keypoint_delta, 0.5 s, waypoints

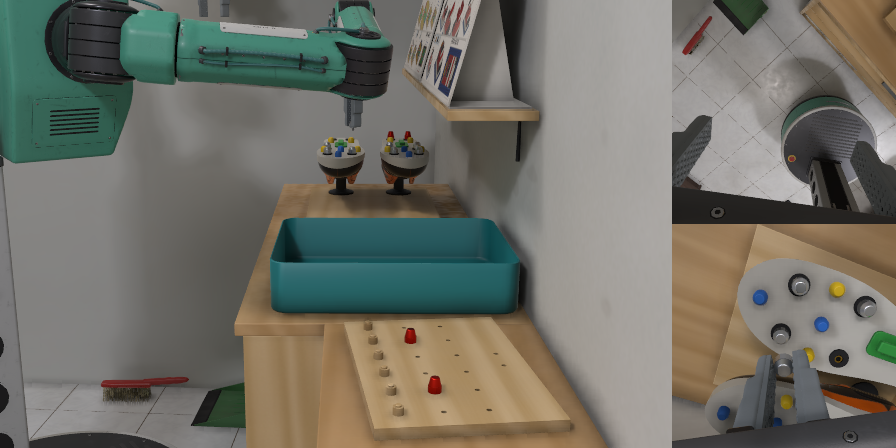R 35 215 1738, 0 100 -1, -49 0 87, 15. L -299 -6 2098, 0 100 0, 55 0 -84, 110. Base. Camera 431, 0 24 97, 100 0 0

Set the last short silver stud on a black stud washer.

R504528563500501519502501483 L500500500499500500499500500 B500500500
